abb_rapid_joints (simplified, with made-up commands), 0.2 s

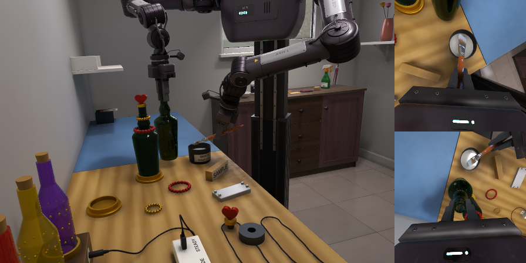R joints 94 75 -113 129 -75 -11 165, 330 -288 267, 0 0 -100, 38 92 0, 26. L joints 48 15 -98 96 -50 -28 -103, 248 -111 114, -12 -39 -91, -96 -19 21, 10. Torso joints 929. Base. Camera 1203 327 429, -84 -47 -27, -47 88 -6
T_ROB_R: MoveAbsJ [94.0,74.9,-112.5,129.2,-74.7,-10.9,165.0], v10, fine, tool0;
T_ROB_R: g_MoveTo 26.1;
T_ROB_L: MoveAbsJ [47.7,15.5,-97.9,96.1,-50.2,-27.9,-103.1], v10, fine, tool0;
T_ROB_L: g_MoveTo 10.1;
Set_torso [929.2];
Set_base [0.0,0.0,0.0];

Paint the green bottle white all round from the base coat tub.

T_ROB_R: MoveAbsJ [94.1,75.1,-112.5,129.1,-74.8,-10.8,164.8], v10, fine, tool0;
T_ROB_R: g_MoveTo 0.0;
T_ROB_L: MoveAbsJ [47.2,22.7,-96.6,101.0,-41.5,-26.3,-107.5], v150, fine, tool0;
T_ROB_L: g_MoveTo 0.0;
Set_base [0.0,0.1,0.0];
